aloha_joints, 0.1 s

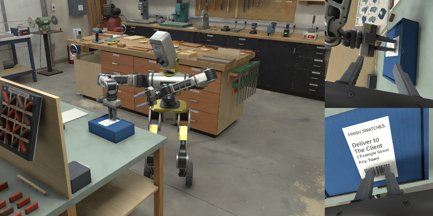R joints 107 47 -96 75 -81 99 -119, 518 -313 887, 0 0 -100, -55 -84 0, 23. L joints 118 14 -112 110 4 -26 25, 448 -172 973, 47 -86 -21, -10 18 -98, 60. Torso joints 233. Base. Camera 2208 144 1650, -92 -8 -37, -9 100 1
[2.054, 0.240, -1.957, 1.913, 0.075, -0.453, 0.436, 0.55, 1.868, 0.828, -1.682, 1.316, -1.409, 1.724, -2.073, 0.21, 0.233, 0.000, 0.000, 0.000]

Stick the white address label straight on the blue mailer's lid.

[2.057, 0.238, -1.957, 1.911, 0.078, -0.451, 0.437, 0.55, 1.966, 0.816, -1.688, 1.241, -1.365, 1.819, -2.126, 0.27, 0.233, 0.000, 0.000, 0.000]
